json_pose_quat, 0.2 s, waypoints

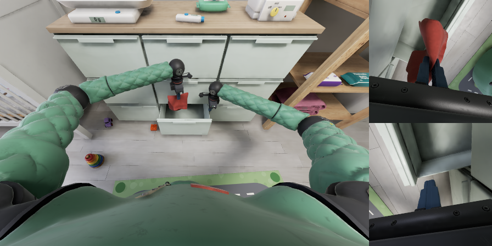R 736 -197 321, 4 0 -100, 100 -1 4, 0. L 733 39 452, -2 0 -100, -96 -27 2, 8. Base. Head 0 56. Camera 131 -1 1045, 55 0 -83, 0 -100 0
{"right": {"position": [0.736, -0.197, 0.321], "rotation": [0.014, 0.711, 0.703, 0.015], "gripper": 0.000}, "left": {"position": [0.733, 0.039, 0.452], "rotation": [0.008, 0.798, -0.603, -0.009], "gripper": 0.008}, "base": [0.000, 0.000, 0.000], "head": [-0.003, 0.977]}

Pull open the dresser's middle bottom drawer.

{"right": {"rotation": [0.015, 0.711, 0.703, 0.014]}, "left": {"position": [0.734, 0.040, 0.452], "rotation": [0.013, 0.768, -0.640, -0.011], "gripper": 0.007}}
